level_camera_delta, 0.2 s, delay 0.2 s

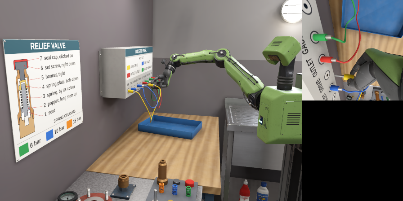R 13 256 1586, -77 18 -62, 14 98 12, 3, tips 15 35 124, 16 61 125, 7 44 66, -10 42 58. Base. Camera 599, 0 22 98, 100 -1 0

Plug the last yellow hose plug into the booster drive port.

R494499500503500499498t501505499i501494499m500500500r500500500 B500500500
